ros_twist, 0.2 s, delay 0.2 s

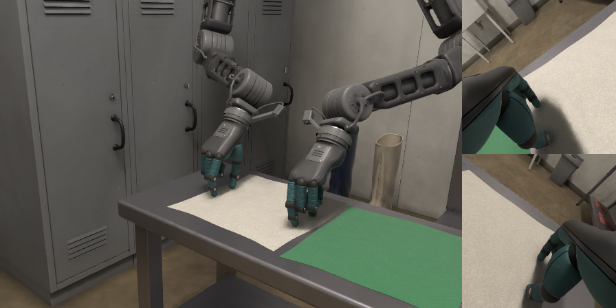R 454 93 465, 0 0 -100, 100 -1 0, 26, tips 15 19 124, 15 76 125, 6 43 74, -10 40 66. L 459 295 465, 0 0 -100, -100 2 0, 27, tips 15 -18 124, 15 -76 125, 6 -44 74, -10 -40 66. Camera 1155 685 831, -74 -60 -30, -64 77 2

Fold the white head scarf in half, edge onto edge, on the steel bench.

right_twist: {linear: {x: 0.000, y: 0.000, z: 0.000}, angular: {x: 0.00, y: 0.00, z: 0.00}}
right_gripper: {position: 0.030}
right_thumb: {thumb_x: 0.002, thumb_y: -0.007, thumb_z: 0.003}
right_index: {index_x: 0.000, index_y: 0.000, index_z: 0.000}
right_middle: {middle_x: 0.000, middle_y: 0.000, middle_z: 0.000}
right_ring: {ring_x: 0.000, ring_y: 0.000, ring_z: 0.000}
left_twist: {linear: {x: 0.000, y: -0.001, z: -0.007}, angular: {x: -0.01, y: 0.01, z: 0.00}}
left_gripper: {position: 0.029}
left_thumb: {thumb_x: 0.000, thumb_y: 0.000, thumb_z: 0.000}
left_index: {index_x: 0.000, index_y: 0.000, index_z: 0.000}
left_middle: {middle_x: 0.000, middle_y: 0.000, middle_z: 0.000}
left_ring: {ring_x: 0.000, ring_y: 0.000, ring_z: 0.000}
